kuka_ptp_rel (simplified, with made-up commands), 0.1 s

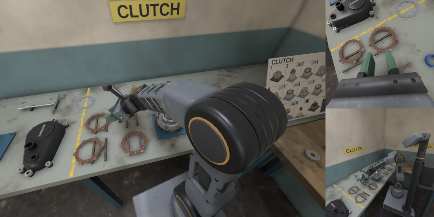R joints -10 -2 128 72 39 76, 452 181 89, 41 68 -61, 86 -51 2, 30. Torso joints 292. Base. Head -23 46. Camera 14 135 521, 64 -28 -72, -39 -92 0

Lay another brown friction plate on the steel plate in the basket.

PTP_REL {A1 -2.32, A2 2.63, A3 -1.94, A4 1.11, A5 -0.27, A6 -0.83}
